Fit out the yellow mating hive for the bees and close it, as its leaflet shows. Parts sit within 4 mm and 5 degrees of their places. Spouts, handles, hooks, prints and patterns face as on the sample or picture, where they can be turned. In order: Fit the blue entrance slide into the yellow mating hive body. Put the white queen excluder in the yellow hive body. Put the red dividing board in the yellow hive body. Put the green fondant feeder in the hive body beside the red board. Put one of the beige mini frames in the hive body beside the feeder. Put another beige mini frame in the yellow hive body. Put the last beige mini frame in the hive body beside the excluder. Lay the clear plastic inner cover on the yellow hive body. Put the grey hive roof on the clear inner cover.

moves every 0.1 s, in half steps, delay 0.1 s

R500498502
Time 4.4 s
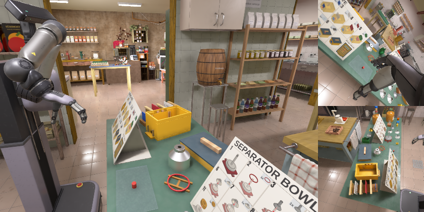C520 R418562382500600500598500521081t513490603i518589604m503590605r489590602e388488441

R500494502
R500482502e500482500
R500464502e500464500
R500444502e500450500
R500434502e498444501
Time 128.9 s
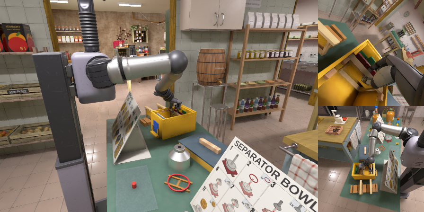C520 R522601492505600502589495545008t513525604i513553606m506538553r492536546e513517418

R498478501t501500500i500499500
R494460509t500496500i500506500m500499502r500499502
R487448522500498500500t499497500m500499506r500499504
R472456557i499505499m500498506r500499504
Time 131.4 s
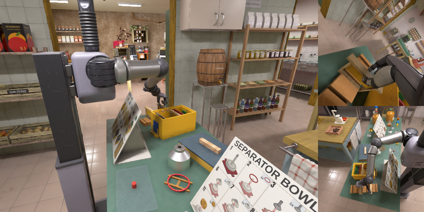C520 R503604532504600502586496551007t513525604i513555605m506536562r492534555e497527453

Rt500503499i501496499
Rt500508498i501492498m500500498r500500498
Rt501512496i502490497m500500497
R498496500r500500498
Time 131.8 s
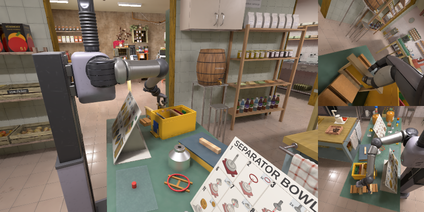C520 R503605532504600502586496551006t513526604i513553605m506536561r492534554e497527453

R498474500t501511497i501490497m500500497r500500498
R500446498r500500498
R503410488m500500497r500500498e518446475
R506384475500502500500r500500498e526432461
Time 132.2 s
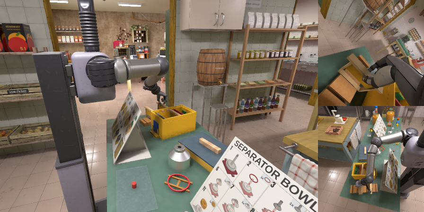C520 R503600532504600502586496551005t513527604i513553605m506536558r492534552e498525453

R508366465e528422449
R510364457m500500497r500500498e526418442
R512380447e523424438
R515406436500502500500e525438430
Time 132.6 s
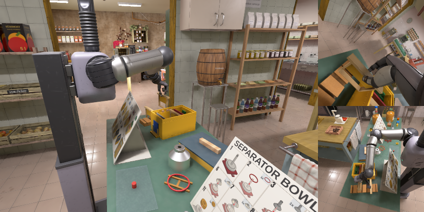C520 R504580527504600502586496550005t513527604i513553605m506536555r492534549e502514446

R520438412500504500500m500501499r500501498e530454415
R528466389e535466395
R532482370500506500500e534474381
R534490362e528480371
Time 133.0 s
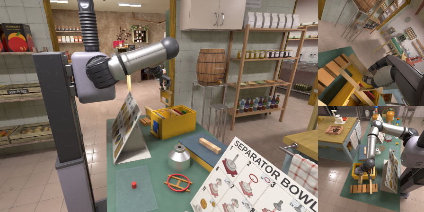C520 R508570513504600502587496549005t513527604i513553605m506537553r492535547e506505433

R533492368498506501500m500501500r499501500e519486373
R527500383e512494386
R519530418e509510424
R509566453e512532466
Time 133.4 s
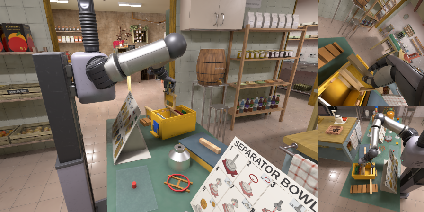C520 R513569492504600502588496547006t513527604i513553605m506538553r491536547e510502412

R503602480e516554504
R499622494
R498616500
R496594501
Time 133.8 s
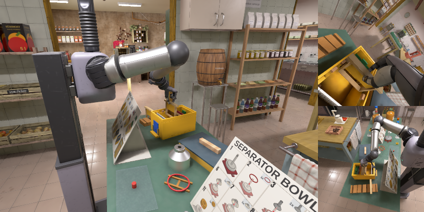C520 R515585488503600501589497546006t513527604i513553605m506538553r491536547e512509409

R496560499
hold
hold
hold
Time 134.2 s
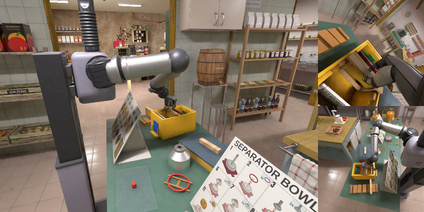C520 R514595488503600501588497546006t513527604i513553605m506538553r491536547e514516413

hold
hold
R498500501502500499500
R498504501503500497500
R498508501
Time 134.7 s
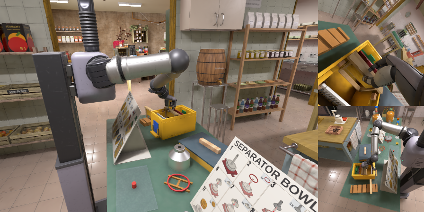C520 R514595488503600502588496546006t513527604i513553605m506538553r491536547e514516413

R498512501
R498514501
R498514500
R498514500
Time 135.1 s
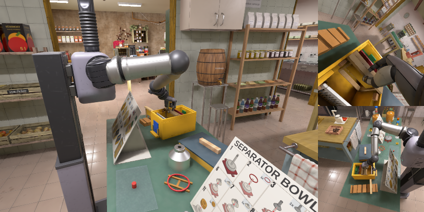C520 R514597488505600502588495546006t513527604i513553605m506538553r491536547e514517413

R498514500
R498514501
R498514501
R498514501
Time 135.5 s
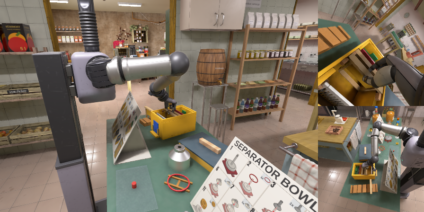C520 R514599488505600503588495546006t513527604i513553605m506538553r491536547e514519414

hold
hold
R500502500
hold
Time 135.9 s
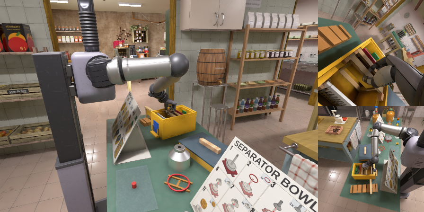C520 R514601488505600503588495546006t513527604i513553605m506538553r491536547e514520414

hold
Rt501506498i501494498
R500500500t500501500i500499500
Rt500499500i500501500
R500498500t500498500i500502500
R500490500
R498480501t500500499
R495462505t500496500i500503500
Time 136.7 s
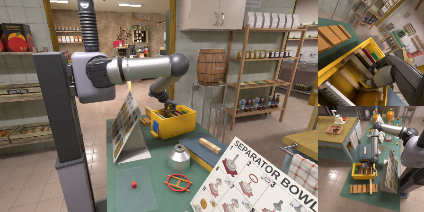C520 R514600488505600503588495546009t513525604i513555605m506538553r491536547e514520414

R487450511
R466456531500498502500t500496500m500499503r500499503e495482523
R445472553t500497500m500499506r500499504e492496554
R424488573497496503500i500501500m500498506r501499504e488508579
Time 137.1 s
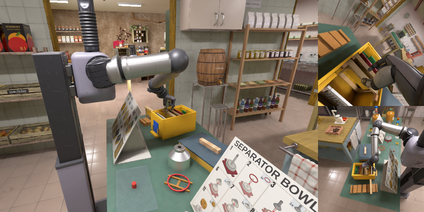C520 R512594490504600503588495547014t513521604i513558605m506537555r491535549e513516414

R413498584497496505500m499500505r501499504
R405510589497496505500m499500504r500499504
R405520589497496505500m500500502
R406528587497494505500m500500502r500500502
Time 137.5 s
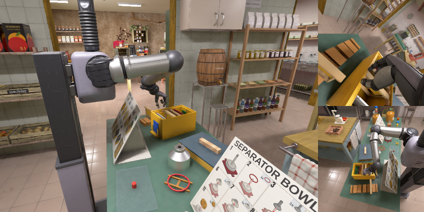C520 R498594503502600501587498549016t513520604i513559605m505536561r492534554e511518429

R408530585e450540599
R420528572499496504500e455538580
R435522557499496504500e463534561
R461512536
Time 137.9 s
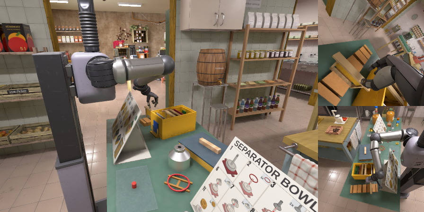C520 R484599516499600499586501551016t513520604i513559605m505536562r492534555e503523445

R479506518
hold
hold
hold
hold
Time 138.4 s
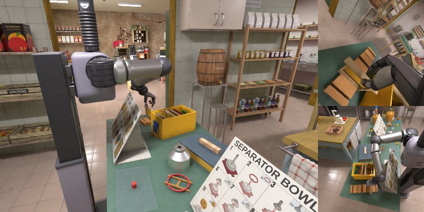C520 R481600520498600499586502552016t513520604i513559605m505536562r492534555e500526450

hold
R500500498
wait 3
R500508500
R500516500t500504500i500497500
R500524500i500496500
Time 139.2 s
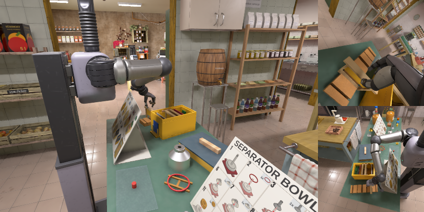C520 R481600519498600499586502552016t513520604i513559605m505536562r492534555e500526449

R498526500t500504500i500496500
R498520500t500504500i500496500
Ri500496500
Rt500503500i500496500
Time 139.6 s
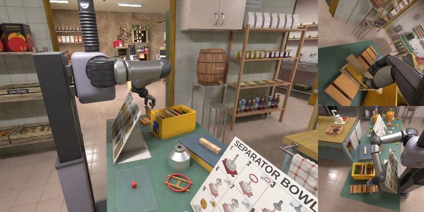C520 R481604519498600499586502552009t513524604i513555605m505536562r492534555e500528450

Rt500499500i500499500
Rt500504499i500496499m500500499
Rt501509497i501492497m500500497r500500498
R500486502t501511497i502490497
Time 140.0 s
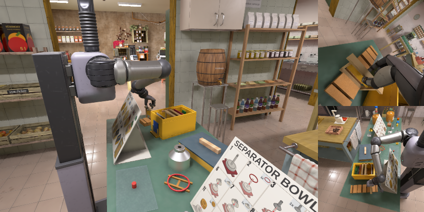C520 R481605519498600499586502552007t513525604i513553605m505536562r492534555e500528450

R500462502m500500497r500500497
R503426497500502500500t501510497m500500497
R507394487r500500498e516444475
R513372480i501490497m500500497r500500498e521432462
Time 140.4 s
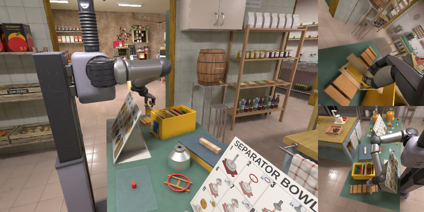C520 R481600520498600499586502551006t513526604i514552605m505537558r492534552e500525449

R516362475e521428454
R522372466m500500497r500500498e520430447
R528392459498502500500e522444441
R540422442m500501498r500501498
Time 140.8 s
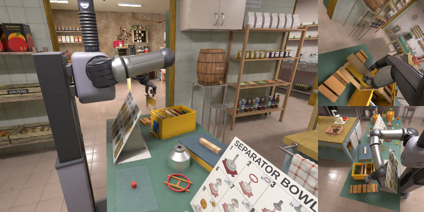C520 R484580516498600499586502551005t513526604i513552605m505537555r492534550e504514442

R556454419498504500500
R571476399500506500500
R580488387500506500500r500501499e535492366
R579490389500506500500e525496366
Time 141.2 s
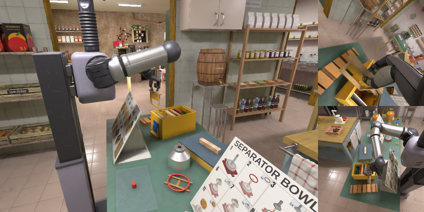C520 R492570504498600499587502549006t513526604i513552605m505538553r492535548e509508429

R572494395e515504372
R556514419498504500500
R535546447
R517584473
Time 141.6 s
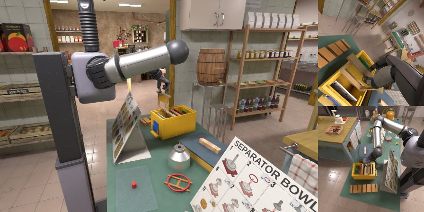C520 R504569487498600499588502547006t513527604i513552605m505538553r492536548e512508408

R506614491e513562507
R500620498
R498608500
R496578499500500500500
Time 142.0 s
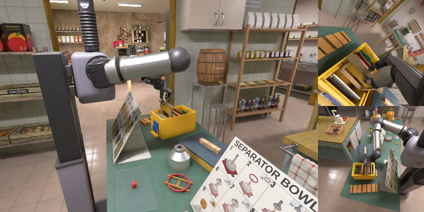C520 R507585484498600498589502546006t513527604i513552605m505538553r492536548e514516407

R496544499
hold
hold
hold
